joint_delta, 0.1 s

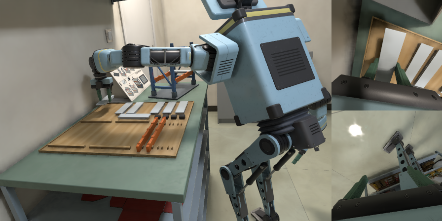R joints -4 8 26 55 71 -59 56, 28 -335 388, 17 53 -83, -77 60 22, 110. L joints 140 69 -123 57 -76 83 -50, 498 658 918, 0 0 -100, -57 -82 0, 43. Torso joints 388. Base. Camera -728 867 1271, 85 -40 -36, -46 -88 -10

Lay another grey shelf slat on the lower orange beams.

L540567537659437542669490 B500500500
